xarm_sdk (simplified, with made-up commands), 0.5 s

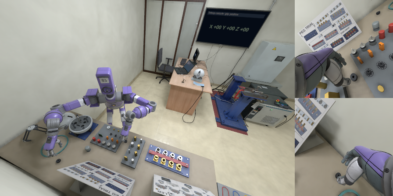R 598 -371 145, -1 0 -100, 96 -27 -1, 46, tips 15 16 124, 24 77 125, 6 77 125, -10 40 66. L 536 131 94, 0 0 -100, -87 50 0, 45, tips 15 -18 124, 24 -77 125, 6 -78 125, -10 -40 66. Base. Camera 1089 181 1000, -75 18 -63, 19 98 6
right.set_servo_cartesian([598.2, -371.2, 144.6, -179.6, 0.0, 74.3])
right.set_gripper_position(405)
right.move_thumb(15.2, 16.5, 124.0)
right.move_index(23.7, 77.4, 125.4)
right.move_middle(6.1, 76.9, 125.2)
right.move_ring(-10.0, 40.4, 65.8)
left.set_servo_cartesian([535.6, 130.9, 93.5, 179.8, 0.1, -120.0])
left.set_gripper_position(397)
left.move_thumb(15.2, -17.5, 124.3)
left.move_index(23.7, -77.1, 125.2)
left.move_middle(6.3, -77.6, 125.1)
left.move_ring(-9.9, -40.1, 65.5)
base.move(0.0, 0.0, 0.0)

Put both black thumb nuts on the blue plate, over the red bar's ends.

right.set_servo_cartesian([616.5, -416.8, 81.7, -180.0, -0.2, 70.1])
right.move_thumb(15.2, 17.2, 124.0)
right.move_index(23.8, 77.8, 125.3)
right.move_middle(6.1, 77.6, 125.3)
right.move_ring(-9.2, 40.4, 65.9)
left.set_servo_cartesian([536.1, 130.7, 78.9, 179.9, 0.1, -119.9])
left.set_gripper_position(407)
left.move_thumb(15.3, -16.3, 124.3)
left.move_index(23.7, -78.0, 125.2)
left.move_middle(6.3, -76.7, 125.1)
left.move_ring(-9.9, -40.5, 65.9)
base.move(0.1, 0.1, 0.0)
